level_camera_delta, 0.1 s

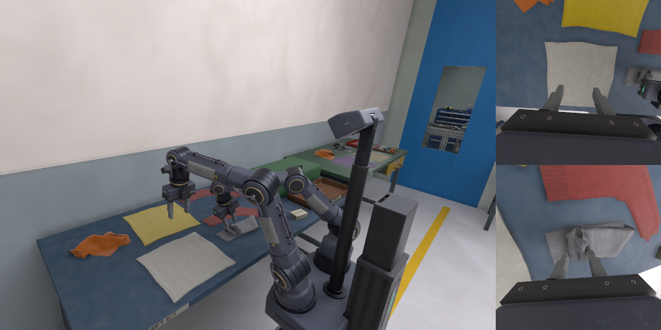R -43 656 1049, 23 95 22, 68 -31 66, 38. L -231 511 868, -6 100 6, 71 0 70, 56. Base. Camera 1523, 2 33 94, 100 -6 0

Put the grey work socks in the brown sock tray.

R506483506495504506504 L500500500 B500500500
